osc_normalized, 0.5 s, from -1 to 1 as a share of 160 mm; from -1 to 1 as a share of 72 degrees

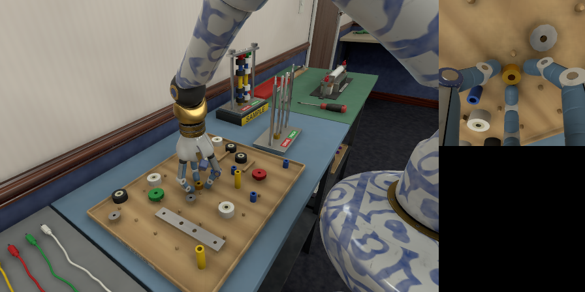R 529 70 802, -1 1 -100, 93 38 -1, 32, tips 0 -24 147, 21 12 146, -21 12 146. Base. Camera 184 442 1220, 50 -69 -52, -82 -57 -4

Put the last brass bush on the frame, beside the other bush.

[0.000, 0.000, 0.000, 0.000, 0.000, 0.000, 0.94, 0.000, 0.048, 0.000, -0.030, -0.016, 0.000, 0.030, -0.016, 0.000, 0.000, 0.000, 0.000]
